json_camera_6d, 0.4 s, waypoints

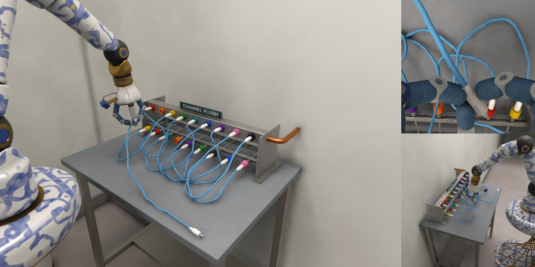R -233 -32 956, 9 86 51, -43 -42 80, 9, tips 0 -10 131, 14 8 133, -11 4 130. Base. Camera 511, 0 -91 -41
{"arm": {"position": [-0.233, -0.032, 0.956], "rotation": [-0.897, 0.291, -0.332, -0.432, -0.424, 0.796], "gripper": 0.009, "thumb": [0.000, -0.010, 0.131], "index": [0.014, 0.008, 0.133], "middle": [-0.011, 0.004, 0.130]}, "base": [0.000, 0.000, 0.000]}

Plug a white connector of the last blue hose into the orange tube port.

{"arm": {"position": [-0.172, 0.033, 1.002], "rotation": [-0.990, 0.131, 0.060, -0.023, -0.555, 0.831], "gripper": 0.000, "thumb": [0.000, -0.007, 0.129], "index": [0.005, 0.003, 0.127], "middle": [-0.005, 0.003, 0.127]}, "base": [0.000, 0.000, 0.000]}
